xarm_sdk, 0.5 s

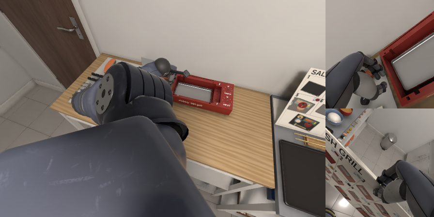R 416 -375 384, -16 14 -98, 73 -65 -21, 0, tips 15 39 125, 21 54 125, 4 50 126, -13 47 121, -27 50 109. L 292 605 103, 4 4 -100, -59 -81 -6, 11, tips 16 -33 122, 23 -59 124, 6 -59 123, -10 -40 65, -21 -39 59. Base. Head 73 56. Camera 71 68 694, 17 53 -83, 95 -30 0
right.set_servo_cartesian([416.3, -374.9, 384.2, -168.0, 0.2, 48.2])
right.set_gripper_position(0)
right.move_thumb(15.5, 38.9, 124.6)
right.move_index(21.2, 53.8, 125.0)
right.move_middle(4.0, 50.0, 125.7)
right.move_ring(-12.7, 46.5, 121.4)
right.move_little(-27.5, 49.6, 108.7)
left.set_servo_cartesian([291.6, 605.1, 103.3, -176.8, -0.5, -36.0])
left.set_gripper_position(98)
left.move_thumb(15.9, -33.1, 122.5)
left.move_index(22.9, -59.5, 123.8)
left.move_middle(6.3, -59.0, 123.4)
left.move_ring(-10.0, -40.2, 65.0)
left.move_little(-21.1, -39.3, 58.5)
base.move(0.0, 0.0, 0.0)
head.move(72.5, 56.0)

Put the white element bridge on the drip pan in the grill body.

right.set_servo_cartesian([416.6, -374.8, 385.0, -168.0, 0.2, 48.1])
right.move_thumb(14.8, 52.9, 119.2)
right.move_index(20.2, 45.9, 122.1)
right.move_middle(4.5, 44.2, 122.4)
right.move_ring(-11.9, 45.7, 120.6)
right.move_little(-27.5, 49.5, 108.6)
left.set_servo_cartesian([180.4, 650.7, 95.3, -173.7, 0.2, -37.3])
left.set_gripper_position(159)
left.move_thumb(15.5, -30.0, 124.8)
left.move_index(23.4, -62.8, 125.4)
left.move_middle(6.3, -63.7, 125.2)
left.move_ring(-10.0, -40.2, 66.0)
left.move_little(-21.1, -39.3, 59.5)
